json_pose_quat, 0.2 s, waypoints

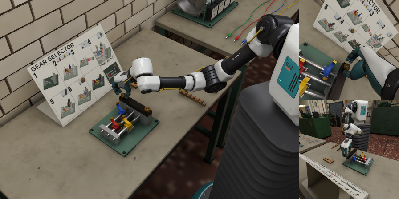R 486 -451 962, -1 0 -100, 51 -86 0, 32, tips 15 23 124, 24 70 125, 6 70 125, -10 40 63, -21 39 59. Base. Camera 741 514 1954, -26 -65 -72, -93 36 1
{"arm": {"position": [0.486, -0.451, 0.962], "rotation": [0.001, -0.964, -0.265, 0.004], "gripper": 0.032, "thumb": [0.015, 0.023, 0.124], "index": [0.024, 0.070, 0.125], "middle": [0.006, 0.070, 0.125], "ring": [-0.010, 0.040, 0.063], "little": [-0.021, 0.039, 0.059]}, "base": [0.000, 0.000, 0.000]}

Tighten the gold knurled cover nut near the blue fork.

{"arm": {"position": [0.484, -0.449, 0.962], "rotation": [0.001, -0.942, -0.334, 0.004], "thumb": [0.015, 0.023, 0.125], "ring": [-0.010, 0.040, 0.065]}}
